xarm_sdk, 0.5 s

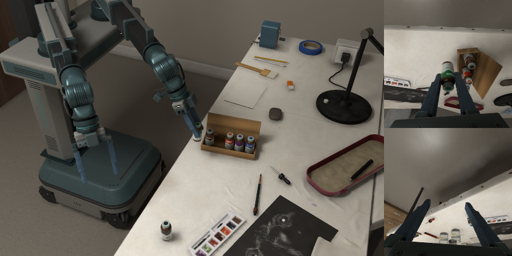R 496 -583 120, 31 -29 -91, 68 73 0, 80. L 680 -288 121, 43 5 -90, -13 99 0, 28. Camera 1041 -1194 945, -30 71 -64, 92 40 1
right.set_servo_cartesian([495.6, -583.1, 119.9, 179.8, 25.0, 137.1])
right.set_gripper_position(850)
left.set_servo_cartesian([680.2, -287.8, 121.5, -179.9, 25.8, -172.7])
left.set_gripper_position(301)

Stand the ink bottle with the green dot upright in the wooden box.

right.set_servo_cartesian([495.5, -583.2, 120.1, 179.8, 25.0, 137.1])
left.set_servo_cartesian([731.8, -211.9, 121.5, -179.8, 26.1, -172.6])
left.set_gripper_position(194)
